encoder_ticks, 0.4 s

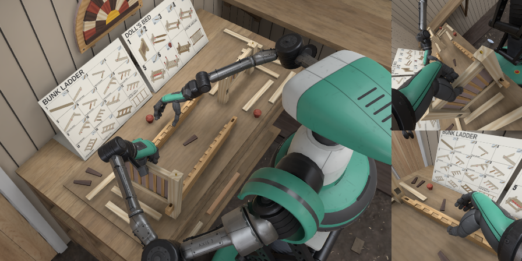R joints 76 34 -103 76 81 -19 45, 582 -39 113, -7 52 -85, 98 18 3, 58, tips 15 10 124, 21 83 126, 4 84 126, -12 84 121, -28 86 109. L joints 56 53 -50 93 101 -85 -64, 453 203 224, 0 4 -100, 11 99 4, 11, tips 17 -34 123, 21 -62 126, 3 -59 126, -12 -56 121, -27 -55 109. Torso joints 369. Base. Camera -42 623 1320, 34 -47 -82, -81 -58 0
2918,2440,880,2917,2974,1837,2565,58,15,10,124,21,83,126,4,84,126,-12,84,121,-28,86,109,2683,2647,1475,3102,3195,1079,1321,11,17,-34,123,21,-62,126,3,-59,126,-12,-56,121,-27,-55,109,369,0,0,2048

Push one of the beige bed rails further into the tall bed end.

2924,2414,856,2906,2854,1795,2662,58,16,10,124,21,84,126,4,84,126,-12,84,121,-28,85,109,2682,2648,1475,3104,3198,1077,1321,16,17,-31,123,21,-65,126,3,-61,125,-12,-59,121,-27,-57,109,369,0,0,2048
